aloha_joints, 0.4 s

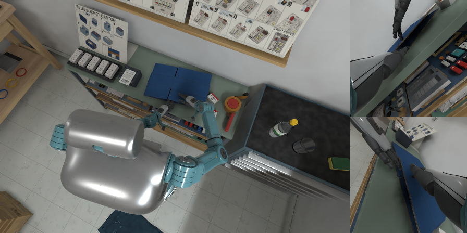R joints 29 32 -38 81 64 -47 -36, 500 -177 878, 9 9 -99, 62 78 12, 18, tips 56 104 74, 27 143 97, 18 131 120. L joints 17 4 -57 78 -28 -50 59, 431 -29 816, 22 -5 -97, -95 22 -23, 31, tips 55 -104 74, 27 -143 97, 4 -155 100. Torso joints 430. Base. Camera -14 -236 2072, 32 10 -94, 27 -96 -1
[0.298, 0.065, -0.996, 1.367, -0.483, -0.866, 1.038, 0.32, 0.055, -0.104, 0.074, 0.027, -0.143, 0.097, 0.004, -0.155, 0.100, 0.502, 0.562, -0.669, 1.406, 1.117, -0.816, -0.633, 0.19, 0.056, 0.104, 0.074, 0.027, 0.143, 0.097, 0.018, 0.131, 0.120, 0.430, 0.000, 0.000, 0.000]

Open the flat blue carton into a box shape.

[0.356, 0.069, -1.004, 1.401, -0.302, -0.981, 0.938, 0.28, 0.055, -0.104, 0.074, 0.026, -0.141, 0.100, 0.004, -0.151, 0.104, 0.138, 0.810, -0.497, 1.749, 0.987, -0.638, -0.321, 0.28, 0.055, 0.104, 0.075, 0.026, 0.143, 0.097, 0.008, 0.149, 0.107, 0.430, 0.000, 0.000, 0.000]
